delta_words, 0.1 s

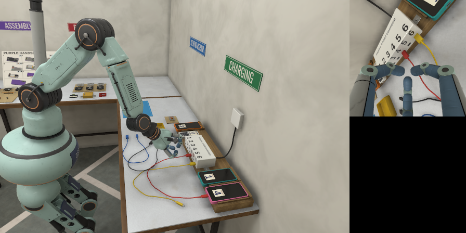R 41 605 832, 64 70 32, -65 71 -28, 14, tips 0 -15 133, 13 7 133, -13 7 133. Base. Camera 708, 2 46 89, 100 -5 0

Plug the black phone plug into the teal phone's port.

R left 19 up 2 away 26 tipaway 2 ccw 8 tipright 3 open 1t500500500i500501499m500500500 B500500500
